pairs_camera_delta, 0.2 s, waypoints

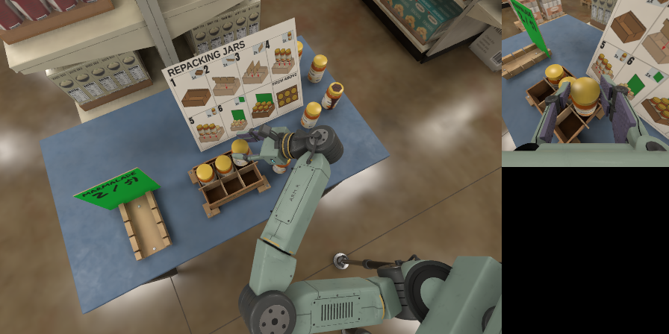R -25 -59 715, -77 -4 64, 31 -90 32, 50. Base. Camera 823, 0 -33 -94

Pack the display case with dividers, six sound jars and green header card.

position x=+0 y=+5 z=+15 rotation rx=+0.0 ry=-0.1 rz=+0.0 grip=-10
